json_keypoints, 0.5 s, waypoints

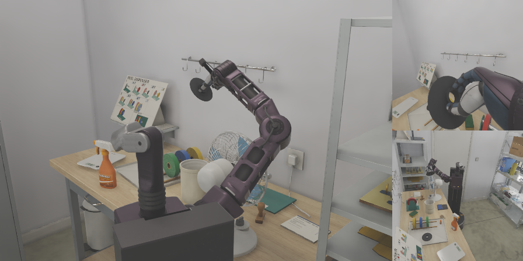R 510 -349 512, 68 35 -64, 61 -75 24, 31, tips 12 14 104, 20 58 105, 4 59 105, -9 36 47, -18 35 43. Base. Camera -729 211 783, 88 -37 -31, -40 -92 -1
{"arm": {"points": [428.2, -391.2, 589.6, 494.2, -329.7, 506.4, 525.6, -368.5, 518.5], "thumb": [12.3, 14.5, 104.1], "index": [20.1, 58.3, 105.5], "middle": [4.5, 58.7, 105.3], "ring": [-8.7, 36.0, 46.7], "little": [-18.3, 34.9, 43.0]}, "base": [0.0, 0.0, 0.000]}

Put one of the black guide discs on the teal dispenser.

{"arm": {"points": [355.2, -548.6, 518.0, 436.4, -468.8, 475.8, 457.4, -498.7, 475.7], "thumb": [13.2, 27.3, 101.6], "index": [19.2, 51.8, 104.2], "middle": [5.3, 53.0, 103.2], "ring": [-9.0, 35.4, 47.0], "little": [-17.9, 34.9, 43.0]}, "base": [-0.2, 0.0, 0.000]}
